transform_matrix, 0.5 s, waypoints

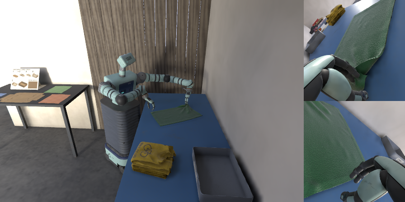R 438 42 84, -1 0 -100, 99 10 -1, 30, tips 13 18 104, 18 61 105, 3 61 105. L 578 439 50, -2 1 -100, -47 88 2, 30, tips 13 -18 104, 18 -60 105, 4 -60 105. Base. Camera 1492 -1007 848, -64 64 -42, 72 70 -2
right matrix: -0.105 0.994 -0.013 0.438 0.994 0.105 0.004 0.042 0.005 -0.013 -1.000 0.084; gripper: 0.030; thumb: 0.013 0.018 0.104; index: 0.018 0.061 0.105; middle: 0.003 0.061 0.105
left matrix: -0.882 -0.472 -0.020 0.578 -0.472 0.882 0.008 0.439 0.014 0.016 -1.000 0.050; gripper: 0.030; thumb: 0.013 -0.018 0.104; index: 0.018 -0.060 0.105; middle: 0.004 -0.060 0.105
base: 0.000 0.000 0.000

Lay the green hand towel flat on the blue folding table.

right matrix: -0.105 0.994 -0.013 0.438 0.994 0.105 0.004 0.042 0.005 -0.012 -1.000 0.084; thumb: 0.013 0.017 0.104; index: 0.018 0.062 0.105
left matrix: -0.882 -0.472 -0.019 0.576 -0.472 0.882 0.009 0.442 0.012 0.017 -1.000 0.039; gripper: 0.032; index: 0.018 -0.069 0.105; middle: 0.003 -0.057 0.106
